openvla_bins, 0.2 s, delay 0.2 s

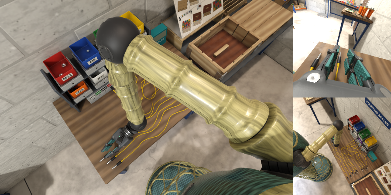R -200 282 885, -69 70 18, -63 -70 33, 25. Camera 984, -2 -40 -92

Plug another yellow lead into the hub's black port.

124 135 136 128 127 125 59
